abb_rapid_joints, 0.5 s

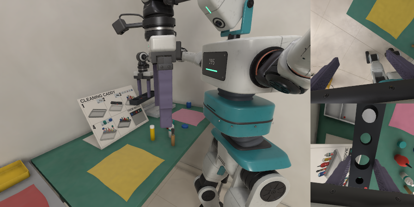R joints 119 76 -117 100 -83 90 -35, 421 -439 207, 0 0 -100, -84 54 0, 59. L joints 130 53 -104 113 -61 98 -121, 375 231 345, 0 0 -100, 0 -100 0, 128. Torso joints 382. Base. Camera 412 580 480, -6 -95 -32, -100 8 -5
T_ROB_R: MoveAbsJ [119.0,75.8,-117.1,100.1,-83.0,89.9,-34.6], vmax, fine, tool0;
T_ROB_R: g_MoveTo 59.3;
T_ROB_L: MoveAbsJ [129.8,52.8,-103.6,113.0,-61.0,98.0,-120.6], vmax, fine, tool0;
T_ROB_L: g_MoveTo 128.0;
Set_torso [381.9];
Set_base [0.0,0.0,0.0];

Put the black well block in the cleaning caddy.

T_ROB_R: MoveAbsJ [122.0,93.1,-113.1,111.1,-88.1,98.9,-36.9], vmax, fine, tool0;
T_ROB_R: g_MoveTo 49.8;
